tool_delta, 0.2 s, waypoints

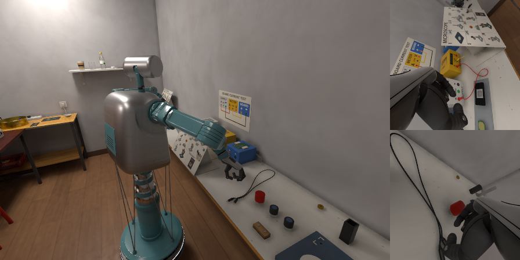R 188 615 825, -4 98 -21, 91 -5 -42, 9, tips 18 30 106, 18 64 108, 7 44 74. L -257 445 1624, 19 94 28, -83 0 56, 9, tips 18 -30 106, 18 -64 108, 6 -44 74. Base. Camera 698, -1 36 93, 100 4 0

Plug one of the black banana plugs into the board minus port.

R484496509504499519500t500500500i500500500m500500500 L500500500500500500501t500500500i500500500m500500500 B500500500
